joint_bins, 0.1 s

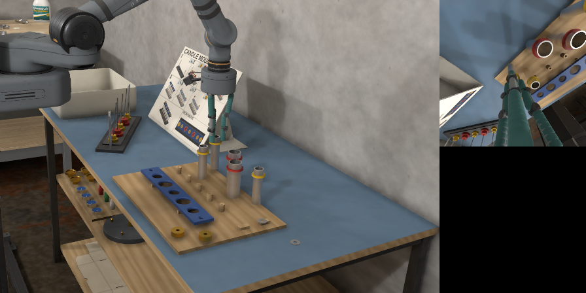R joints 51 -54 52 95 -10 38 -5, 563 -101 122, 0 0 -100, -3 -100 0, 24. Torso joints 868. Base. Camera -214 -1425 693, 48 80 -37, 87 -50 5

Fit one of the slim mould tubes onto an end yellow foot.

127 122 120 136 128 127 135 31 128 128 128 128
